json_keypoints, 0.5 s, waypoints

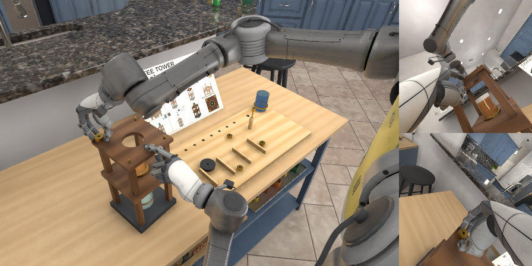R 729 128 322, 0 -1 -100, 99 16 0, 26, tips 15 29 134, 26 71 136, 6 71 135, -11 43 71. L 569 90 251, 87 6 -49, -49 -4 -87, 0, tips 27 -85 102, 31 -119 131, 5 -44 70, -11 -40 63. Base. Camera 186 463 836, 42 -64 -65, -83 -56 2
{"right": {"points": [728.9, 129.0, 441.5, 706.5, 123.9, 321.5, 751.7, 131.5, 321.5], "thumb": [15.0, 28.7, 133.8], "index": [25.5, 70.9, 135.6], "middle": [6.3, 70.6, 134.7], "ring": [-10.8, 43.4, 71.1]}, "left": {"points": [464.8, 82.9, 309.4, 564.3, 89.3, 242.0, 574.1, 90.2, 259.4], "thumb": [27.2, -85.1, 101.6], "index": [30.5, -118.9, 130.9], "middle": [5.4, -43.5, 70.0], "ring": [-10.8, -40.3, 63.3]}, "base": [0.0, 0.0, 0.000]}

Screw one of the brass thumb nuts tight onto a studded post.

{"right": {"points": [731.4, 128.3, 440.7, 723.5, 121.6, 320.8, 739.3, 134.3, 320.7], "thumb": [17.5, 52.2, 128.1], "index": [24.3, 56.2, 132.3], "middle": [5.9, 58.1, 131.7], "ring": [-10.8, 43.4, 68.1]}, "left": {"points": [466.5, 83.2, 306.5, 564.8, 90.5, 237.3, 574.8, 91.3, 254.5], "thumb": [27.5, -85.2, 101.9], "index": [30.3, -100.0, 136.2], "middle": [5.5, -43.4, 68.8], "ring": [-10.8, -40.3, 63.7]}, "base": [-0.1, -0.2, 0.000]}
